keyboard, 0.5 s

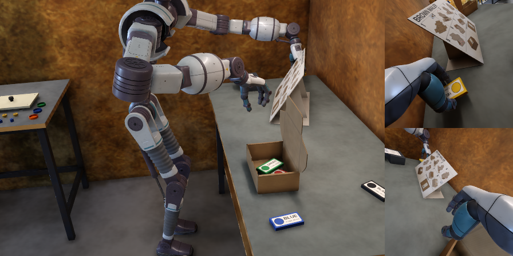R 218 725 1546, 11 99 8, 84 -13 52, 45, tips 21 25 153, 30 91 155, 6 91 154. L 567 873 2276, 1 100 0, -23 0 97, 48, tips 21 -22 153, 30 -91 155, 6 -92 154. Base. Camera 946, -3 47 88, 100 7 0

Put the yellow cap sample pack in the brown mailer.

R> x1 L> a8 r114 s17 k1 q5 l1 x15
